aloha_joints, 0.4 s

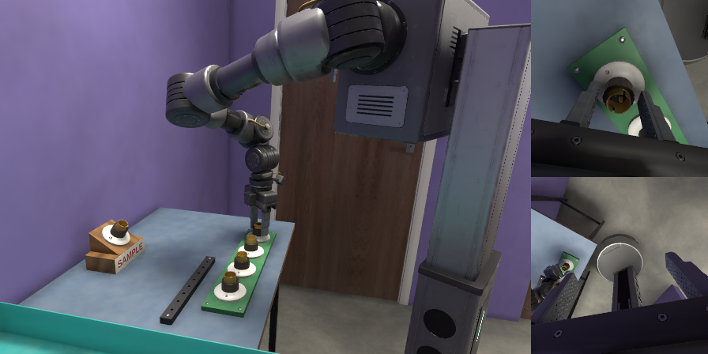R joints 150 25 -138 117 -52 40 -172, 453 -239 484, 0 0 -100, -26 -97 0, 110. L joints 70 15 -110 105 -70 -25 75, 387 114 46, 0 0 -100, -97 24 0, 49. Torso joints 860. Camera -242 795 453, 65 -72 -26, -74 -68 4
[1.230, 0.267, -1.923, 1.828, -1.223, -0.430, 1.302, 0.44, 2.622, 0.434, -2.404, 2.039, -0.914, 0.705, -3.009, 1.00, 0.860]

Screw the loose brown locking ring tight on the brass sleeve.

[1.208, 0.276, -1.885, 1.821, -1.253, -0.437, 2.299, 0.44, 2.622, 0.433, -2.404, 2.039, -0.914, 0.704, -3.008, 1.00, 0.860]
